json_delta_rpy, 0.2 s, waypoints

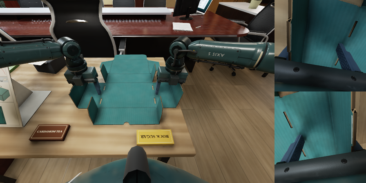R 503 -134 15, -1 6 -100, 1 -100 -6, 75. L 501 217 15, -1 -6 -100, 1 -100 6, 75. Base. Head 0 44. Camera 111 0 395, 72 0 -69, 0 -100 0

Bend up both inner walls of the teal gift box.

{"right": {"position": {"x": 0.0, "y": 2.3, "z": 10.9}, "rotation": {"roll": 3.5, "pitch": 0.0, "yaw": 0.0}}, "left": {"position": {"x": 0.0, "y": -2.3, "z": 9.9}, "rotation": {"roll": -3.5, "pitch": 0.0, "yaw": 0.0}, "grip": 0.68}, "base": {"forward": -0.1, "left": 0.0, "turn_left": 0.0}, "head": {"pan": 0.1, "tilt": 0.0}}
